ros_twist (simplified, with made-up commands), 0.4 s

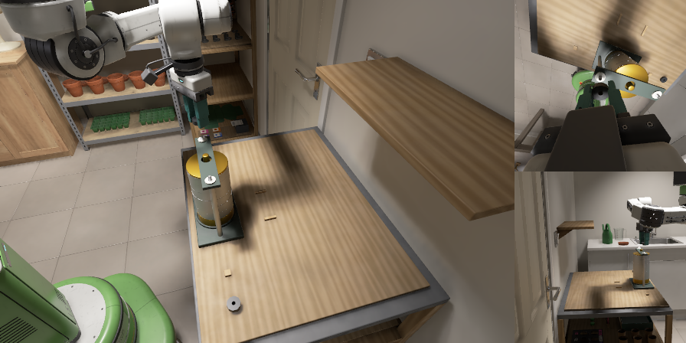R 505 -188 296, 0 0 -100, 1 -100 0, 30. Base. Camera 203 -724 658, 50 54 -67, 72 -69 -2

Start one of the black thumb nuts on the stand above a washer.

twist: {linear: {x: -0.001, y: 0.001, z: -0.046}, angular: {x: 0.00, y: 0.00, z: 0.00}}
gripper: {position: 0.001}
cmd_vel: {linear: {x: 0.000, y: 0.000}, angular: {z: 0.000}}
